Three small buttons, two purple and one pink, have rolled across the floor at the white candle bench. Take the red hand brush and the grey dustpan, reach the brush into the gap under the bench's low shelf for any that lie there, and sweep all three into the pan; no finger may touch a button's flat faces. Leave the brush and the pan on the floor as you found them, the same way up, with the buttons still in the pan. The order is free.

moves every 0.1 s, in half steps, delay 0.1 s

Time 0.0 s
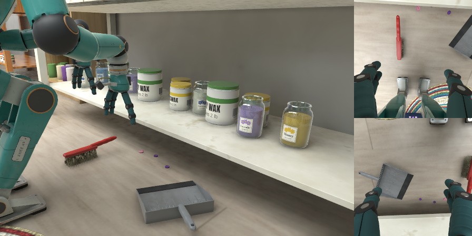C518 R450570474501600500428501569126t500425646i512574647m488574647e433501402 L402558526500600500572500431126t500575645i512426647m488426647e333509498

hold
R498506500 L500506500
R499522498e500520500 L499522498e500520500
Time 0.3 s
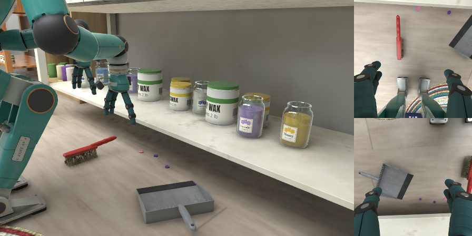C518 R450571474501600500428501569126t500425646i512574647m488574647e433501402 L402558526500600500572500431126t500575645i512426647m488426647e333509498

R499540498e502538499 L499540498e500540500
R500546498e504548499 L498548500500500502500e500550500
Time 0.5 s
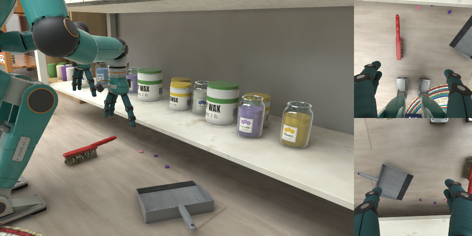C518 R450574474500600499428501569126t500425646i512574647m488574647e433502402 L402562525500600500572500431126t500575645i512426647m488426647e333510498

R502538500500500500500e506546499 L501538502500500500500e504546501
R501526502e504536499 L501524502e502536500
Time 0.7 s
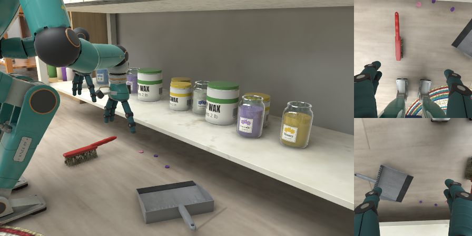C518 R450579474500600499428501569126t500425646i512574647m488574647e434507402 L402567526499600500572500431126t500575645i512426647m488426647e333516498

hold
R501500502 L502500500
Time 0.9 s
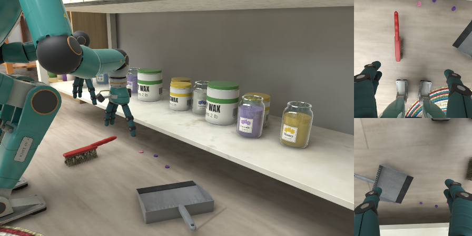C518 R450581474500600499428501569126t500425646i512574647m488574647e434511402 L402569526500600500572500431126t500575645i512426647m488426647e333520498

hold
R500502500 L500502500500500500500
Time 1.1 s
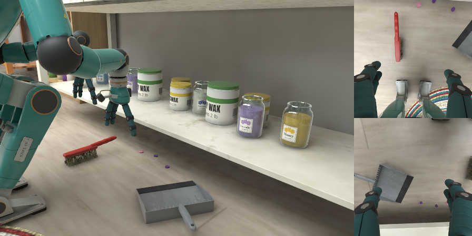C518 R450581474500600499428501569126t500425646i512574647m488574647e434512402 L402569526500600500572500431126t500575645i512426647m488426647e333521498

hold
E500385
hold
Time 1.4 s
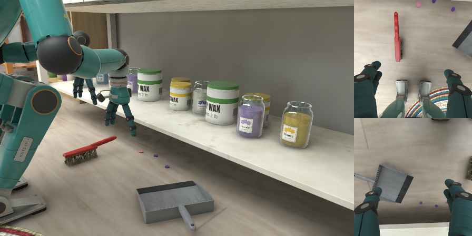C518 R450581474500600499428501569126t500425646i512574647m488574647e434512402 L402569526500600500572500431126t500575645i512426647m488426647e333520498

hold
hold
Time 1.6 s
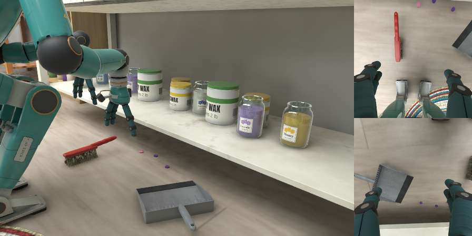C518 R450581474500600499428501569126t500425646i512574647m488574647e434512402 L402569526500600500572500431126t500575645i512426647m488426647e333520498

hold
hold
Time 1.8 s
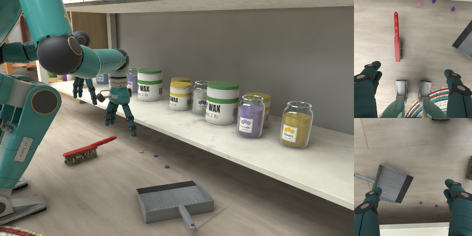C518 R450581474500600499428501569126t500425646i512574647m488574647e434512402 L402569526500600500572500431126t500575645i512426647m488426647e333520498

hold
L503500503502500499500
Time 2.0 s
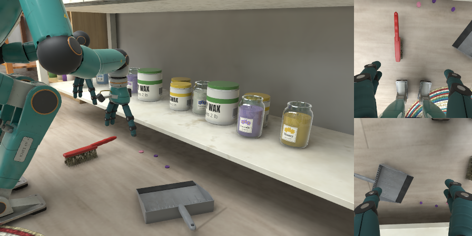C518 R450581474500600499428501569126t500425646i512574647m488574647e434512402 L402569526500600500572500431126t500575645i512426647m488426647e333520498

L508500508505500497500e496506517
L515502516508502494500e492510535
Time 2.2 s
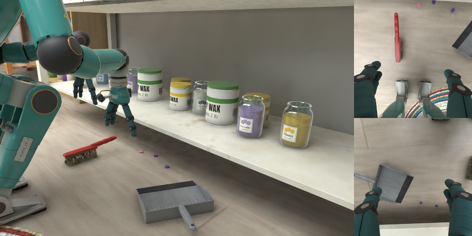C518 R450581474500600499428501569126t500425646i512574647m488574647e434512402 L403569526501600501572500431126t500575645i512426647m488426647e333520498

L521504526511504490500e488514551
L525504531513504487500e484514566
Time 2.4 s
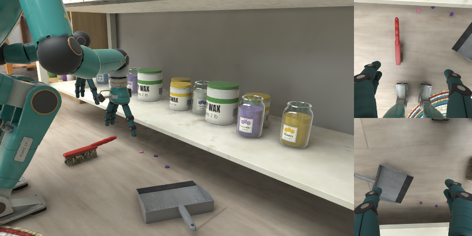C518 R450581474500600499428501569126t500425646i512574647m488574647e434512402 L405569528503600505572501430126t500575645i512426647m488426647e332522502

L524506535513502487500e481512580
L522510538513504487500e480506592
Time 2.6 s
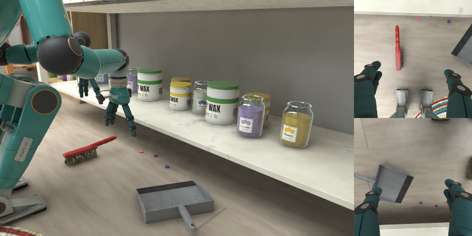C518 R450581474500600499428501569126t500425646i512574647m488574647e434512402 L408570532508599510571501429126t500575645i512426647m488426647e331523509

L515516541513504489500e478502600
L508520543511502488500e478494606
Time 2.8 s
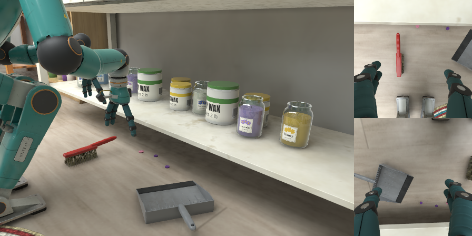C518 R450581474500600499428501569126t500425646i512574647m488574647e434512402 L410571536513598515570502428126t500575645i512426647m488426647e329524518

L497522547508500492500e478486606
L488524551507500496500e479478604
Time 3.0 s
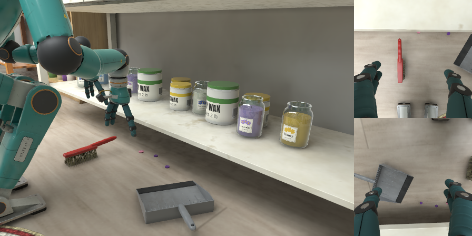C518 R450581474500600499428501569126t500425646i512574647m488574647e434512402 L411573541517597519570502428126t500575645i512426647m488426647e327523529

L479526553507498498500e480474598
L473524553504496499500e481470588
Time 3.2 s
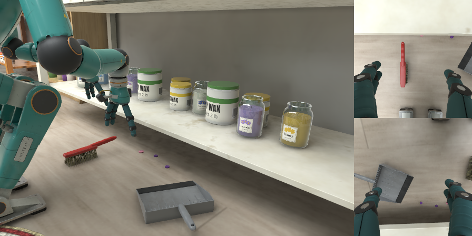C518 R450581474500600499428501569126t500425646i512574647m488574647e434512402 L409576547518596522570503428126t500575645i512426647m488426647e324521540

L469520550502494500500e482470574
L473516543501494502500e486472558
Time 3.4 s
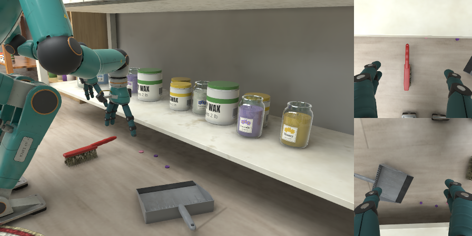C518 R450581474500600499428501569126t500425646i512574647m488574647e434512402 L406578552518596524571504430126t500575645i512426647m488426647e322518550

L477512534501496502500e492478543
L486506523e493486527
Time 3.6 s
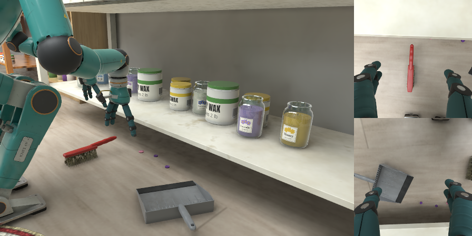C518 R450581474500600499428501569126t500425646i512574647m488574647e434512402 L403580557516595525573506431126t500575645i512426647m488426647e321515557

L491504510500498500500e497494512
hold
